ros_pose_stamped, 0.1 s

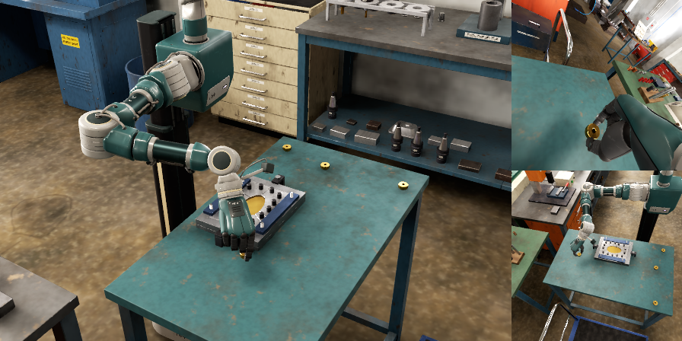R 492 -502 84, 0 0 -100, 70 -71 0, 11, tips 15 28 124, 15 64 126, 7 45 63, -10 42 56, -22 42 51. Base. Camera 1051 -1426 993, -42 74 -53, 88 48 -3
pose: {position: {x: 0.4923, y: -0.5022, z: 0.0837}, orientation: {x: -0.925, y: -0.381, z: 0.001, w: 0.000}}
gripper: {position: 0.0113}
thumb: {thumb_x: 0.0150, thumb_y: 0.0280, thumb_z: 0.1243}
index: {index_x: 0.0150, index_y: 0.0641, index_z: 0.1258}
middle: {middle_x: 0.0066, middle_y: 0.0447, middle_z: 0.0626}
ring: {ring_x: -0.0099, ring_y: 0.0416, ring_z: 0.0564}
little: {little_x: -0.0217, little_y: 0.0417, little_z: 0.0512}
base: {forward: 0.0000, left: 0.0000, turn_left: 0.000}

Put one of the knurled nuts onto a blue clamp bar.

pose: {position: {x: 0.4797, y: -0.4494, z: 0.0880}, orientation: {x: -0.847, y: -0.532, z: 0.001, w: 0.001}}
gripper: {position: 0.0000}
thumb: {thumb_x: 0.0170, thumb_y: 0.0435, thumb_z: 0.1202}
index: {index_x: 0.0173, index_y: 0.0489, index_z: 0.1214}
middle: {middle_x: 0.0066, middle_y: 0.0447, middle_z: 0.0625}
ring: {ring_x: -0.0100, ring_y: 0.0430, ring_z: 0.0557}
little: {little_x: -0.0210, little_y: 0.0408, little_z: 0.0518}
base: {forward: -0.0001, left: -0.0001, turn_left: 0.000}
